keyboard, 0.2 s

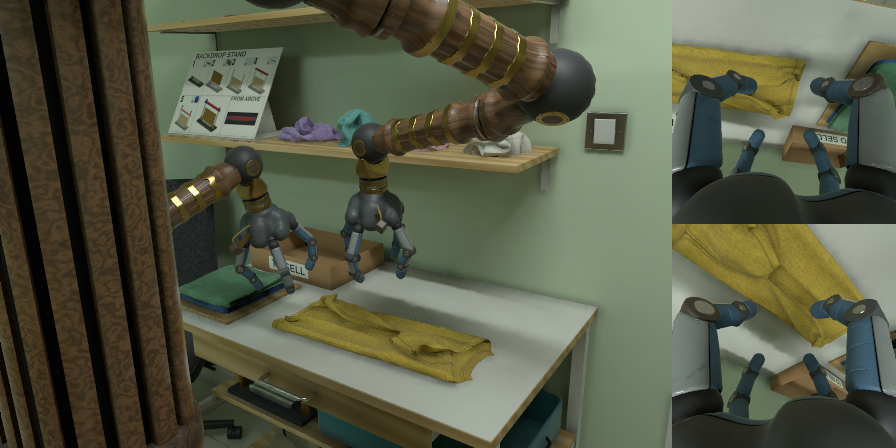R 76 446 1215, 4 99 16, -75 -8 66, 104, tips 0 -63 179, 62 0 179, 0 61 179, -61 0 179. L -140 476 1252, 22 95 22, -94 27 -23, 103, tips 0 62 179, 63 0 179, 0 -61 179, -61 0 179. Base. Camera 617, -1 28 96, 100 4 0

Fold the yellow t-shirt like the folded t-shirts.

R> a12 f7 w18 k1 q5 x9 thumb 0 3 0 index -3 0 0 middle 0 -3 0 ring 1 0 0 L> a2 f6 s3 e1 j1 x9 thumb 0 -3 0 index -3 0 0 middle 0 3 0 ring 1 0 0
